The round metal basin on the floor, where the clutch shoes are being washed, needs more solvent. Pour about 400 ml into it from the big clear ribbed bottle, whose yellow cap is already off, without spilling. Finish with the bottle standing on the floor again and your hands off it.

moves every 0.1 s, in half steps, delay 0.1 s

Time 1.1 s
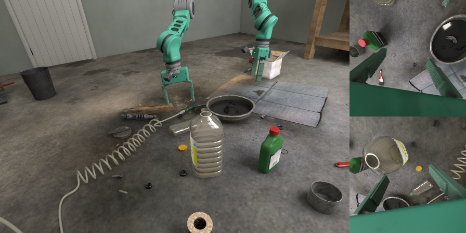C530 R498605457511599487401512507104e512518555 L593600497489599492512510599104e620516592

hold
B503498498
B510493493
B519487485
B529479478
B537473472
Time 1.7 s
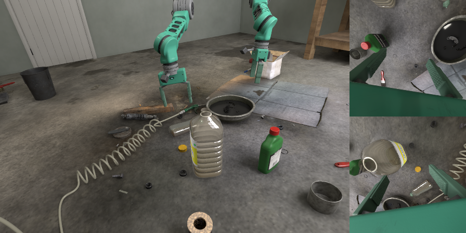C530 R495606456511599487401512509104e511518551 L591600494489599492514509599104e619516587

B544468467
B549464462
B552461459
B555459457
B554460458
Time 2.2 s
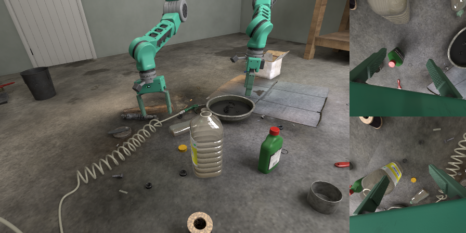C530 R469605435509599486403512523104e500518531 L569600459488599493527510596104e613516553

B552460459
B548464463
B544468467
B536474472
B528479478
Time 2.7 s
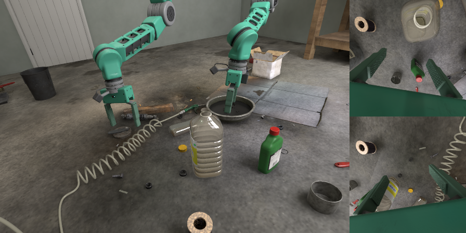C530 R441605418506599484407512536104e485518509 L543600428487599495540510591104e599516514

B519486485
B509493493
hold
hold
hold
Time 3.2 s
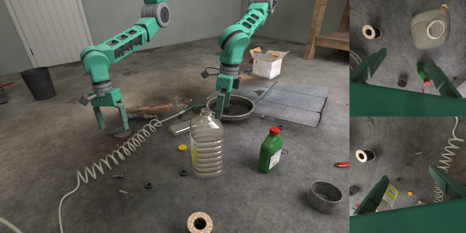C530 R433605415506599484409512539104e479518502 L536600422487599496543510590104e594516502

hold
hold
hold
hold
hold
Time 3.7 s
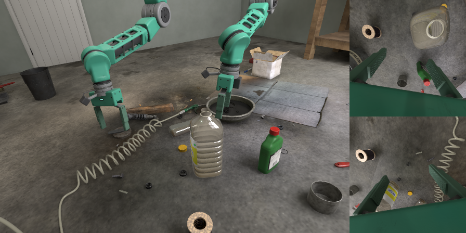C530 R433605415506599484409512539104e479518502 L536600422487599496543510590104e594516503

hold
hold
R486500503502500506500 L502500495497500499500
R474502510502498512500 L508500493496500500500
R457502517504496522500 L515500488493500498500
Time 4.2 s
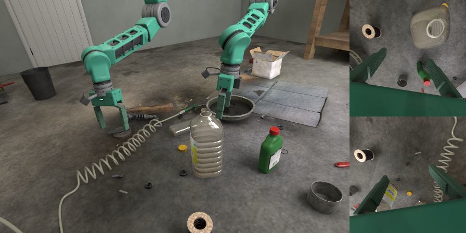C530 R432605416504599485408509539104e479518502 L537600421487599495543510590104e594516503

R445500524506496528500 L519498484490500497500
R429494527509494535500 L524498478485500495500
R415488531510492541500 L528498472483500494500
R411480530511490545500 L530496471481500495500
R411474530512490547500 L532494471481502495500
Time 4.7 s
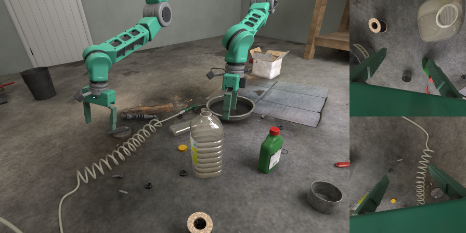C530 R416604422477597491408481534104e480518504 L542600416490598484544519588104e595516505

R412466528512488547500 L534494472482502492500
R416460526512486547500 L535494469482502492500
R418452521514484548500 L535490469480502493500
R423446517514484548500 L536492471480502493500
R429440515516482547500 L536490471479502491500
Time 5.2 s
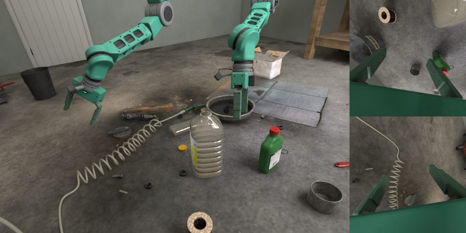C530 R394594428442581495420444520104e482518507 L551598409495595469547530583104e598516509

R434436513516480547500 L538488470479504491500
R440430506518480547500 L538484470479506489500
R447426501518478547500 L538482470479506489500
R453422495521476548500 L540482470478506487500
R460420492523474547500 L542482471478506487500
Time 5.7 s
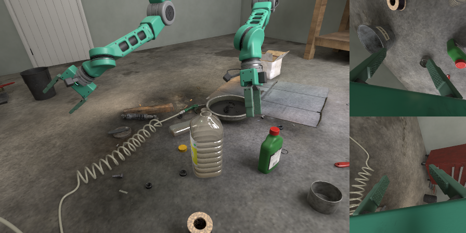C530 R379577430416553492447415497104e484518509 L560594401501588452553540575104e600516514

R471420486525472548500 L543478473477508485500
R481420479527472547500 L543476473477508485500
R492420473530470549500 L543474473476510483500
R500422466531468548500 L543472473476512482500
R511430461536466548500 L541470473475514480500
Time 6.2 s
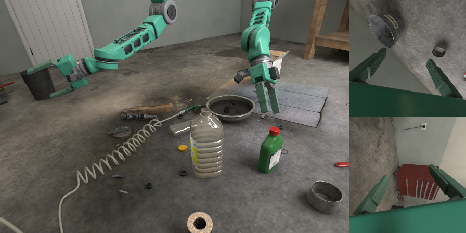C530 R373559426405522480484406471104e486517512 L570589395507578437562545564104e601515519

R522436457540466549500 L541468473476514477500
R533448453543466550500 L540468476475516475500
R543458449545466549500 L536466477475518473500
R551470448547466548500 L531468481477522473500
R558480450549468548500 L527468485478524470500
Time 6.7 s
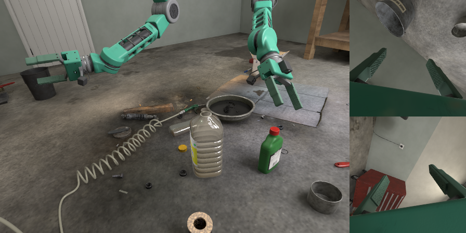C530 R381543413413493452538429441104e489516515 L581580388511559420581542542104e602515524

R564492449549468550500 L522474489480524469500
R569502450549468548500 L513476490480526469500
R572512453547468548500 L508480493481528469500
R577518455544468547500 L501486497485530467500
R584528457542466548500 L494494502487530466500
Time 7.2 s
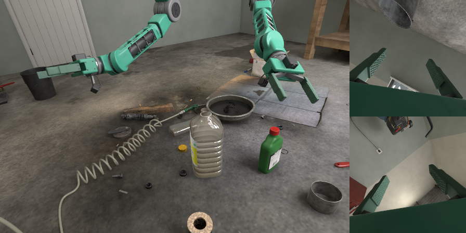C530 R397543402434486426575480437104e491516518 L585574385505542410596522516104e601514529

R589536459541466546500 L489500504490532468500
R593544464538464543500 L484508508492534469500
R598548466536462542500 L481514512492534469500
R602556469532460539500 L476522516495534470500
R604560475530458538500 L473528519497534471500
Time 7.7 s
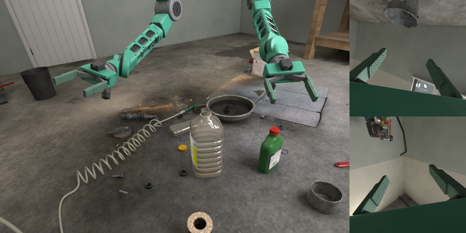C530 R417552393460493409588526459104e492515520 L582575387491536407599497490104e599513531

R602564482528456532500 L472530522501534474500
R603566488526456529500 L473536525501532476500
R599570496526458524500 L472540528502530478500
R600574502526458522500 L472544528505530479500
R596576510525458520500 L471546531505530481500
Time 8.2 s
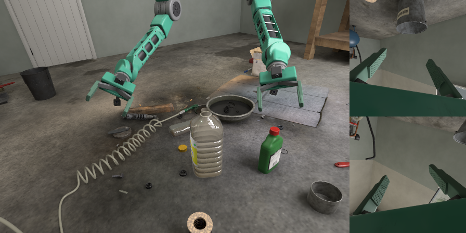C530 R444570390497512401582557504104e492515521 L574585393473540413588474461104e598508528

R592578516526458518500 L474548534505530481500
R589580524527460515500e495502498 L474552538508530482500e495492482
R585582531527460513500 L474552538509530484500
R581584537528460511500 L475554540509528486500
R575584544527462509500 L477556539509528486500
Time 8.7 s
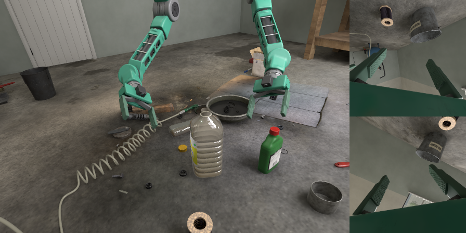C530 R466590395526535410565562543104e490515521 L568597402459550424570464438104e596506524

R571584550530462510500 L475556542509528486500
R564584555530464510500 L477558545512528487500
R557582559531466509500 L478558549513528489500
R553582565531466509500 L478558549513528489500
R546580568531466509500 L480560553513528489500
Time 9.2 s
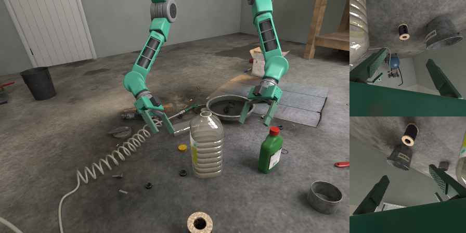C530 R481609407545556431544553572104e487516518 L562610412450561439551463422104e596507520

R540578570533466509500 L480562555515528490500
R533574573533470509500 L480562555516528492500
R526572573533470509500 L481562557518528491500
R521570577533470509500 L483562560518528491500
R518566574533470509500 L482564565519526493500
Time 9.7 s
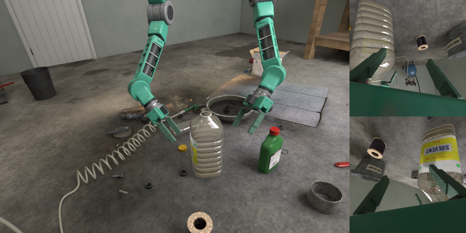C530 R491630427556576467515530594104e483518513 L557627427443573463525472407104e596509513

R517560560530476506500 L479562557519524495500
R517552543527482503500 L479562551520520497500
R515542528521488498500 L479556540520514497500
R516534519518492495500 L481550535518510497500
R515526516513494495500 L486538529514508497500
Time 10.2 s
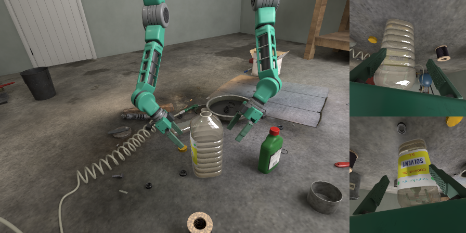C530 R496644439557582494498508600104e479519502 L552642440441579485508487401104e595512501

R511518513510496498500 L490528525512506498500
R505510509506498500500 L497516514e495504482
R502504506 Le498502494
hold
hold
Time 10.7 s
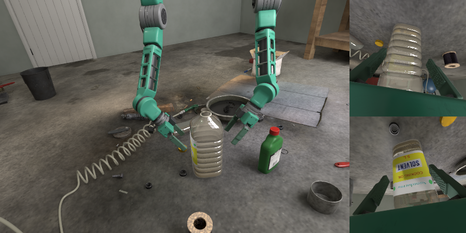C530 R498647441559581501496502600104e476519495 L550647444442581492504493400104e594513494

hold
hold
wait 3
R509506501 L487506501
R519514499500498500500 L474514499
R533522498497496499500 L457522500498498501500
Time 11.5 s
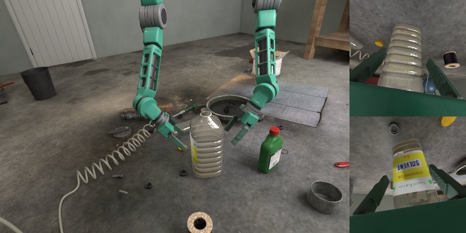C530 R498647441559581501496502600104e476519494 L550647444442581492504493400104e594513494

R539524496 L447524497
R539518500 L452516497497498499500
R529508504 L465506499
R523500504 L477500502
R521500505 L479500502
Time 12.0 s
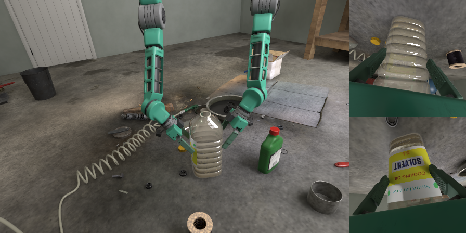C530 R506652441559581501494503600104e476518488 L539651443442581490505492400104e589515488

R525500503 L475500501
R526500505 L471498498
R526496505 L473494497
R524488506500502494495 L475486497
R522474507 L475472497500502506500
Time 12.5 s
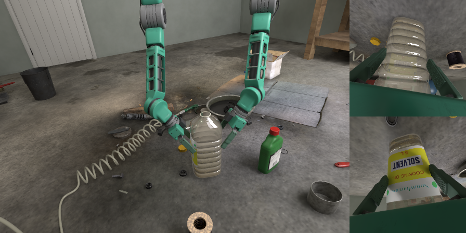C530 R507651441556583502494502600104e477519490 L539652444444582490506492401104e589514489

R520460507 L476456492
R517456506 L476446488
R519458504 L477446485
R518472502 L478458483
R518488502499500492500 Le503500507
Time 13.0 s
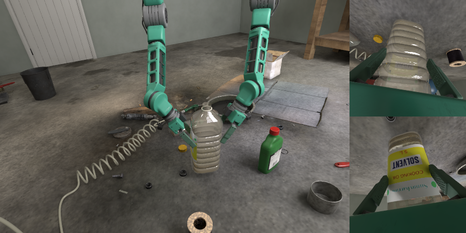C530 R508643442556583501494502600104e478519503 L538645445445583490506492400104e592511496

R516498502
hold
hold
hold
hold
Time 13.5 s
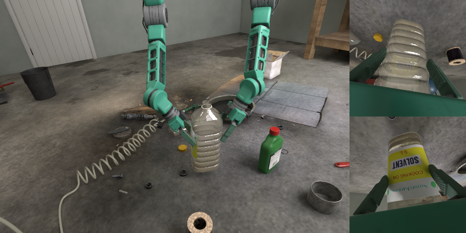C530 R508642441556583501494503600102e478520504 L538643445445583490506492400104e593511498

hold
B494502502
B483505504
B470509507
B459512510
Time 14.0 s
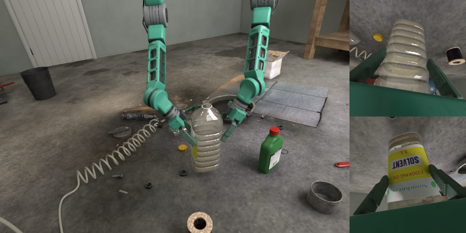C530 R509642441556583500494504600102e479520507 L538643446444582489507492401104e593511501

B449514513
B443516515
B438517516
B436518517
B436518516
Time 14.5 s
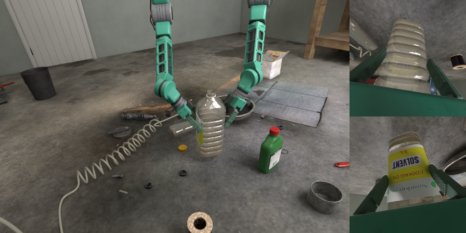C530 R517642466556583503490503599102e485520531 L547643472445583488511493401104e599511531

B440517515
B445515514
B453513512
B464510509
B475508507
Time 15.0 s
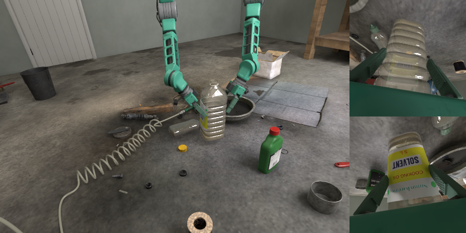C530 R527642501556583507484503599102e490520559 L556643508446583485517493402104e604511565

B487504504
hold
hold
hold
hold
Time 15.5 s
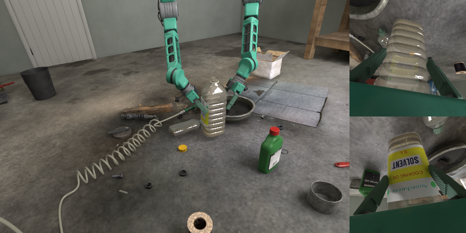C530 R529642506556583507483503598102e491520565 L557643514446583484518493402104e605511573

hold
hold
hold
hold
hold
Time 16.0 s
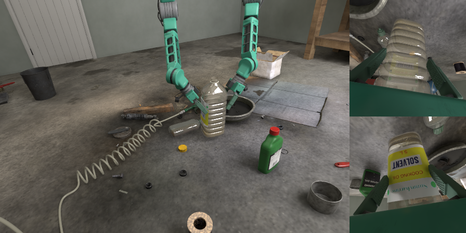C530 R528642506556583507483503598102e491520565 L557643514446583484518493402104e605511572

hold
R515498509500500492505 L483488482
R516498500494500491500 L485488473491502506500
R519498487487500491500 L489488464483502504500
R529496476477498489500 L495486456472502503500
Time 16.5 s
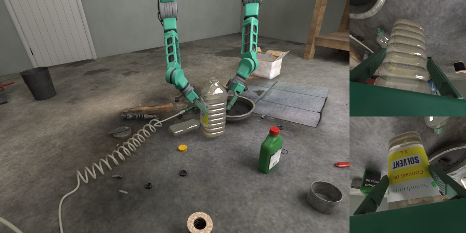C530 R528642506556583506483505598102e491520566 L558643513446582483518491402104e605511573

R539496476470500487500 L505484453466504503500
R545492482465502486500 L514480459463504501500
R549488491466502488500 L518478466463506501500
R553484499466502488500 L522474472463506501500
R556480500464500489500 L525472475461506502500
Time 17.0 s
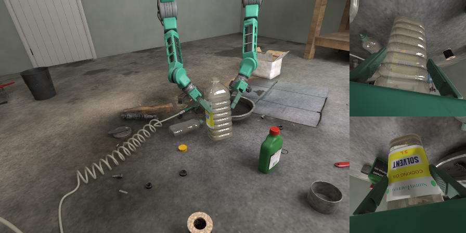C530 R534641499560578483484532594104e490519571 L563642507449577462515464408104e608514581

R559474505464500489500 L526468479461506502500
R561472511466500488500 L527466483463506501500
R557472514470498489500 L524466488468506502500
R551474514475496490500 L520468489472506503500
R548474510477496491500 L515470486474504505500
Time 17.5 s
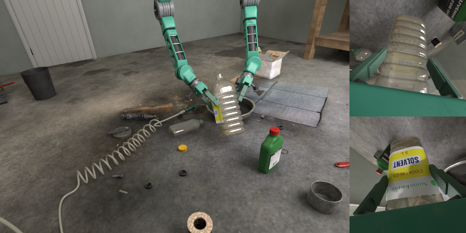C530 R545636501562567458490559580104e484518578 L574637507451565442509438422104e608516595

R547474507479496491500 L513472486474504505500
R547474505482494492500 L512472491476504504500
R547474507482494492500 L513472495478504504500
R550474508482496492500 L514474497476504504500
R550474508480496493500 L515474500476504504500
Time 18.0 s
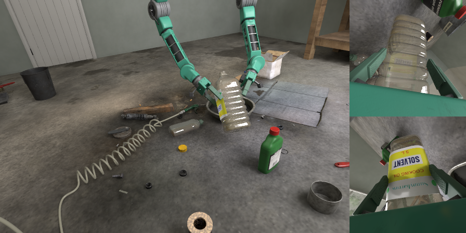C530 R551632504562558447492572569104e477517578 L580632508450556434506426433104e605516599

R551468507480496493500 L515470502474504505500
R554466509478496493500 L516470506474504503500
R555462513475496492500 L518468508472504503500
R560454518469498491500 L524462512466506503500
R565444520463498493500 L527454518461506502500
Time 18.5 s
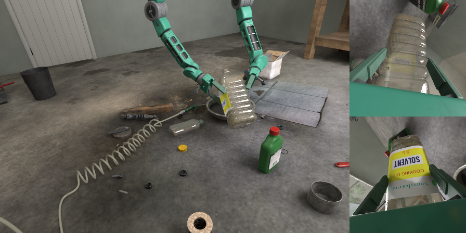C530 R557628508563547437494583556104e474517571 L586627510450544426503415447104e599516599

R566440524461498493500 L529450517459506502500
R562440525461496493500 L523448519460506504500
R558438524461496493500 L520446520460504504500
R553436522462496495500 L513446519460504504500
R544440518466496494500 L506450517464504503500
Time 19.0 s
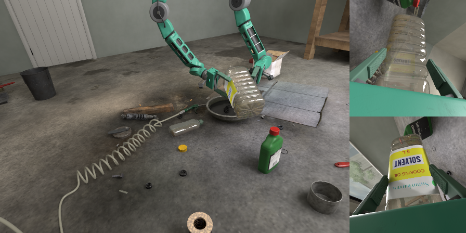C530 R566617513562524425497596528104e480519561 L596615515448521417499403476104e594517589

R537444515469496493500 L499454513468504504500
R531452509474496494500 L491460506472504503500
R527458508478496495500 L488466503476504504500
R524466504483496496500 L484474504483504504500
R526472504488496495500 L486480503486502503500
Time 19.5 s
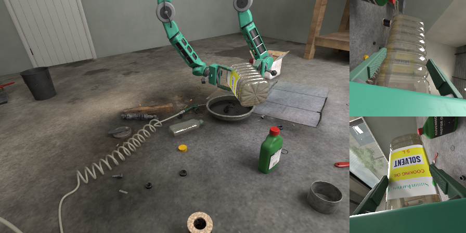C530 R569607516561506421498600506104e487520561 L599606517447502415498400499104e597519585

R523480502493496496500
hold
hold
R521486501497496497500 L482494503497504505500
R521472501488496495500 L482482503488504503500
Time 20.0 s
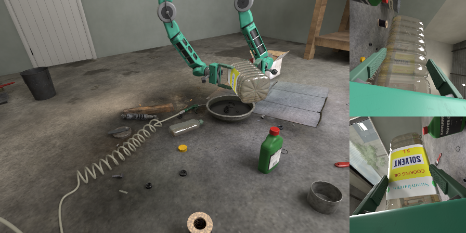C530 R569605516562501421498600499104e488520561 L600604517447497415498400505104e598519584

R521458503480496495500 L483470504478504504500
R524452504474496494500 L483462506472504503500
R524452504474496494500 L485460506474504503500
R524460504480496495500 L485468506480504503500
R522470505486496495500 L484478504486504503500
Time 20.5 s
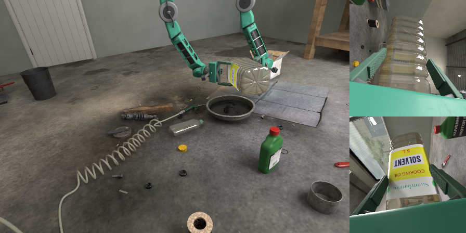C530 R569598516562488422499599484104e491520561 L599597518447485417497402520104e600519583

R520476505491496496500 L483486504488504503500
R522476505491496496500 L483486506490504502500
R524478504491496496500 L483486506490504502500
R522478505491496496500 L483486506490504502500
R524478504491496496500 L485486506490506502500
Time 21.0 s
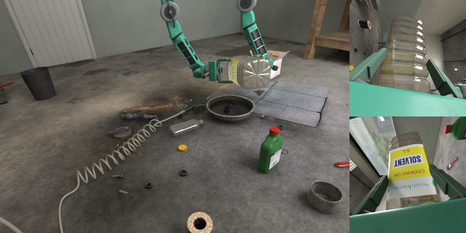C530 R569595517562481424499597475104e493520561 L599593518447477418496404529104e602519583

R524478504493496496500 L485488506492504502500
R522478505493496496500 L485488506492504502500
R520478505493496498500 L483488506492504502500
hold
hold
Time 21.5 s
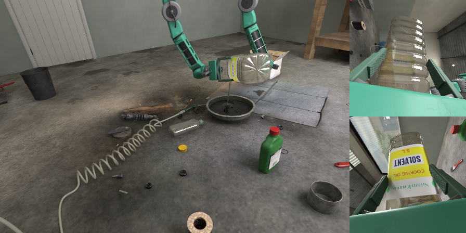C530 R569592518562476425500595469104e494520562 L599591519447472420496406535104e603519582

L484498504499504502500
hold
hold
hold
hold
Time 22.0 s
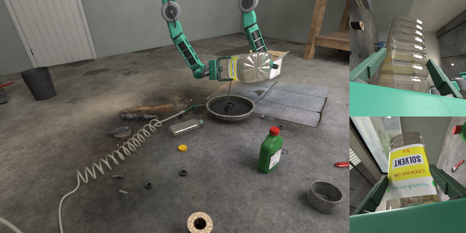C530 R569591518562475425499595468104e494520561 L599590519447471421496407537104e604519582

hold
hold
hold
hold
hold
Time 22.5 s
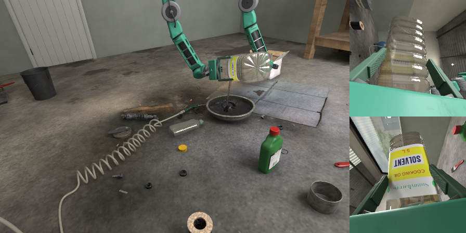C530 R569591518562475425499595467104e494520561 L599590519447471421496407537104e604519582

hold
hold
hold
hold
hold
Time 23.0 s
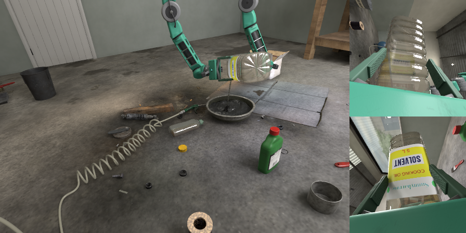C530 R569591518562475425499595467104e494520561 L599590519447471421496407537104e604519582

hold
hold
L484502504
R523498500505496497500 L484506502505504503500
R522506498512496497500 L484514500511504503500
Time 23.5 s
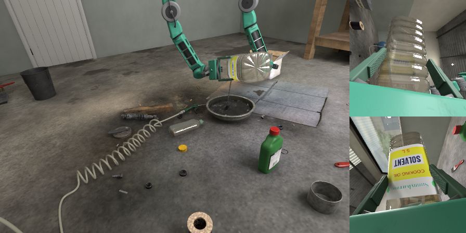C530 R569591518562475425499595467104e494520561 L599590519447471421496407537104e604519582

R522516496518496497500 L483522498517504504500
R520522497522496498500 L483530498521504503500
R521530495526496497500 L483538498526504504500
R522536496531496498500 L483544498530504505500
R522534496531496498500 L483542498528504505500
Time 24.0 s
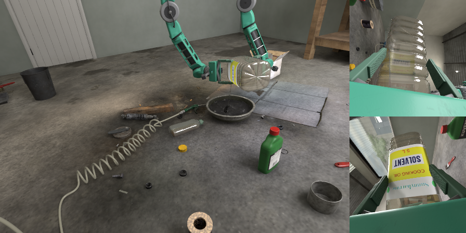C530 R569596517562484423499598479104e492520561 L599595518447480417497403525104e601519583

R523526500526496497500 L484536500524504504500
R521510501516496496500 L482522503516504504500
R523498502507496496500
hold
hold
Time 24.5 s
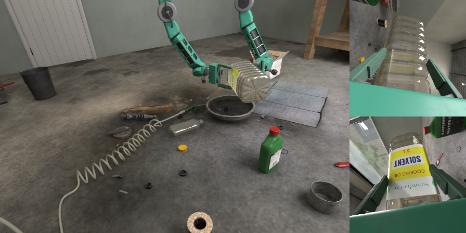C530 R569605516562500421498600499104e488520561 L599603517447496415498400506104e598519584

hold
R521490501 L483500504
R521500501505496497500 L480510503505504503500
R518512499514496497500 L478522502514504505500
R513526493524496498500 L472536495524504504500
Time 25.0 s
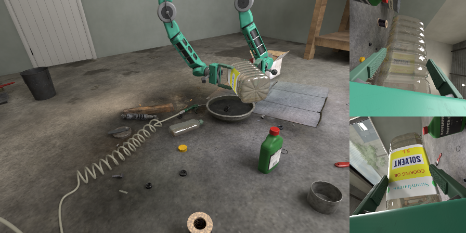C530 R569605516562501421498600500104e488520561 L599604517447497415498400504104e598519584

R504534484532496498500 L464546489533502506500
R494540475537494499500 L454550481534502506500
R488540468536494497500 L446550475536500505500
R484536463534494497500 L443546471534500506500
R486530460534494497500 L443544471533500506500
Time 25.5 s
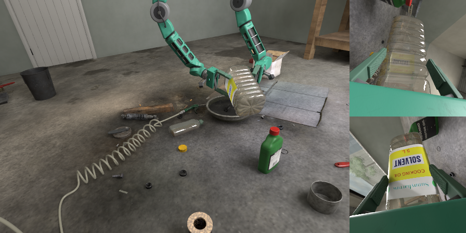C530 R564617511562523425497596527104e479519562 L594615512448519417500403477104e595517590

R488524460530494496500 L446538475529500507500
R490516459524494496500 L449532478526500506500
R492514459522494496500 L449528480524500504500
R492510459518494497500 L452524481520500505500
R495506456514496497500 L454520481518502506500
